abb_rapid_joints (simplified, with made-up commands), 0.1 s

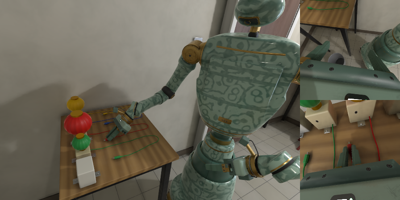R joints -6 25 11 101 20 -55 -136, 452 -488 17, 68 -34 -66, -45 -89 0, 11. L joints 45 39 -65 103 -105 68 -99, 368 36 94, -20 -74 -64, -86 44 -25, 110. Torso joints 368. Base. Camera 901 33 584, -76 -47 -45, -55 83 6
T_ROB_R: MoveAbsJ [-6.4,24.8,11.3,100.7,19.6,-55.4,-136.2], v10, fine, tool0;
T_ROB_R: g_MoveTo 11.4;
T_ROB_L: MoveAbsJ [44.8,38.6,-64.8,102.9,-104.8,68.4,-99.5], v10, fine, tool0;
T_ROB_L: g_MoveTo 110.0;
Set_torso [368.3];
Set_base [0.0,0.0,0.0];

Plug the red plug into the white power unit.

T_ROB_R: MoveAbsJ [-5.5,24.8,11.2,103.0,20.8,-59.3,-135.1], v100, fine, tool0;
T_ROB_R: g_MoveTo 0.2;
Set_base [0.0,0.1,0.0];
